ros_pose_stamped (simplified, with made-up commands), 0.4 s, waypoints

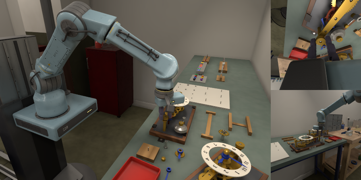R 634 33 94, 1 0 -100, 75 66 1, 24. Base. Camera 781 -530 461, -39 83 -41, 91 42 0
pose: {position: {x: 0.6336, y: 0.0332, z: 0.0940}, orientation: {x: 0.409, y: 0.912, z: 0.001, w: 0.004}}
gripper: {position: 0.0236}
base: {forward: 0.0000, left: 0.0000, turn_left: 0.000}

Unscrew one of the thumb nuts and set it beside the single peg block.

pose: {position: {x: 0.6284, y: 0.0328, z: 0.0915}, orientation: {x: 0.497, y: 0.868, z: -0.003, w: 0.001}}
gripper: {position: 0.0338}
base: {forward: 0.0001, left: 0.0000, turn_left: 0.000}
